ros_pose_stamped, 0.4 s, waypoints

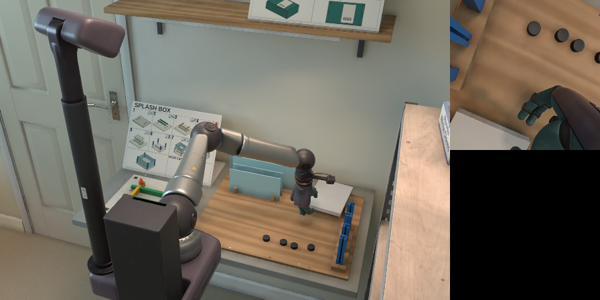R 630 -276 84, 71 -21 -67, -65 19 -74, 37, tips 14 21 124, 24 73 125, 6 73 125, -10 40 66, -22 39 59. Base. Camera -816 -474 1202, 80 30 -53, 35 -94 -1
pose: {position: {x: 0.6304, y: -0.2764, z: 0.0838}, orientation: {x: -0.549, y: 0.732, z: -0.323, w: 0.243}}
gripper: {position: 0.0373}
thumb: {thumb_x: 0.0144, thumb_y: 0.0208, thumb_z: 0.1240}
index: {index_x: 0.0238, index_y: 0.0730, index_z: 0.1252}
middle: {middle_x: 0.0061, middle_y: 0.0731, middle_z: 0.1252}
ring: {ring_x: -0.0097, ring_y: 0.0401, ring_z: 0.0659}
little: {little_x: -0.0216, little_y: 0.0386, little_z: 0.0591}
base: {forward: 0.0000, left: 0.0000, turn_left: 0.000}

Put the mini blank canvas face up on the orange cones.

pose: {position: {x: 0.6410, y: -0.3109, z: 0.0738}, orientation: {x: -0.552, y: 0.725, z: -0.327, w: 0.250}}
gripper: {position: 0.0375}
thumb: {thumb_x: 0.0146, thumb_y: 0.0206, thumb_z: 0.1240}
middle: {middle_x: 0.0061, middle_y: 0.0732, middle_z: 0.1251}
ring: {ring_x: -0.0098, ring_y: 0.0398, ring_z: 0.0658}
little: {little_x: -0.0213, little_y: 0.0389, little_z: 0.0583}
base: {forward: -0.0004, left: -0.0007, turn_left: 0.000}
